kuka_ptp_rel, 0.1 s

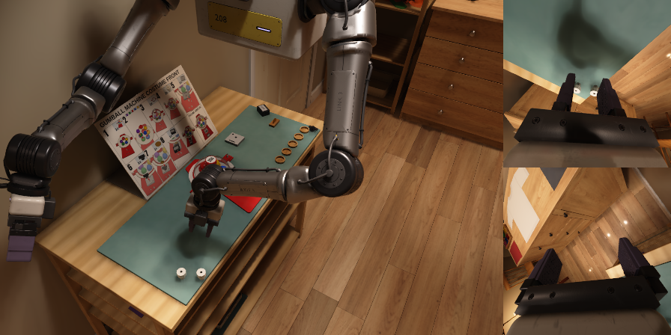R joints 49 9 -37 68 20 -68 65, 731 -109 373, 62 11 -78, -40 -80 -44, 94. L joints 41 22 -95 92 32 -63 -77, 369 26 110, 17 -14 -98, -30 93 -19, 38. Torso joints 698. Base. Camera 888 495 999, -62 -37 -69, -51 86 0

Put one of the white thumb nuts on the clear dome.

L: PTP_REL {A1 1.19, A2 -0.87, A3 0.79, A4 -5.10, A5 5.32, A6 0.16, A7 -3.58}
